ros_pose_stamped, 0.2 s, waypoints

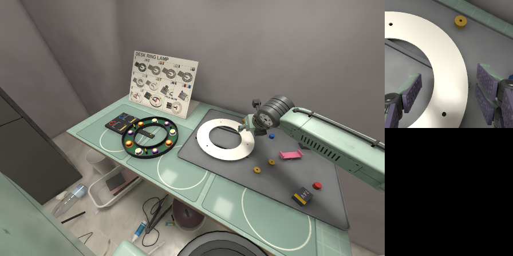R 756 41 81, 55 19 -81, 46 -88 10, 66. Base. Head 28 43. Camera 229 39 520, 64 35 -68, 47 -88 0
pose: {position: {x: 0.7563, y: 0.0415, z: 0.0808}, orientation: {x: -0.920, y: -0.244, z: -0.305, w: 0.025}}
gripper: {position: 0.0661}
base: {forward: 0.0000, left: 0.0000, turn_left: 0.000}
head: {pan: 0.495, tilt: 0.750}

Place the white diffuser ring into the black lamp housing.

pose: {position: {x: 0.7575, y: 0.0365, z: 0.0768}, orientation: {x: -0.912, y: -0.268, z: -0.312, w: 0.017}}
